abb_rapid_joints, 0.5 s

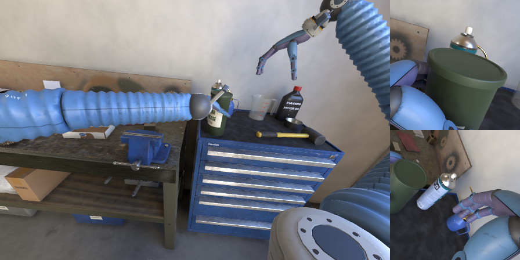R joints 82 109 -28 106 107 -96 7, 347 -718 301, 0 0 -100, 100 0 0, 116, tips 15 -27 139, 23 111 142, 6 111 142, -11 111 137. L joints 109 -12 -89 95 -148 45 -39, 482 -592 123, -18 -86 -47, -95 28 -15, 84, tips 15 6 144, 23 -92 142, 6 -93 142, -11 -94 137. Torso joints 240. Camera 127 -71 347, 62 -62 -49, -67 -74 9
T_ROB_R: MoveAbsJ [82.5,109.3,-28.0,106.4,107.5,-95.8,6.5], vmax, fine, tool0;
T_ROB_R: g_MoveTo 116.2;
T_ROB_R: Set_thumb [15.0,-27.0,138.7];
T_ROB_R: Set_index [23.0,110.7,142.2];
T_ROB_R: Set_middle [6.1,111.0,142.1];
T_ROB_R: Set_ring [-10.5,111.5,137.5];
T_ROB_L: MoveAbsJ [109.4,-12.2,-88.8,94.6,-147.8,44.6,-38.7], vmax, fine, tool0;
T_ROB_L: g_MoveTo 83.9;
T_ROB_L: Set_thumb [14.8,6.3,143.7];
T_ROB_L: Set_index [22.8,-92.2,141.8];
T_ROB_L: Set_middle [5.8,-93.0,142.4];
T_ROB_L: Set_ring [-10.8,-93.6,137.5];
Set_torso [240.5];

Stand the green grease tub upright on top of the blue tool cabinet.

T_ROB_R: MoveAbsJ [82.4,109.2,-27.8,106.2,107.5,-95.9,6.5], vmax, fine, tool0;
T_ROB_L: MoveAbsJ [109.8,-12.2,-89.2,94.8,-148.3,44.6,-38.4], vmax, fine, tool0;
T_ROB_L: g_MoveTo 68.7;
T_ROB_L: Set_thumb [20.9,-50.5,139.7];
T_ROB_L: Set_index [21.1,-57.7,136.8];
T_ROB_L: Set_middle [5.9,-73.0,138.5];
T_ROB_L: Set_ring [-10.1,-84.0,137.2];
Set_torso [239.6];
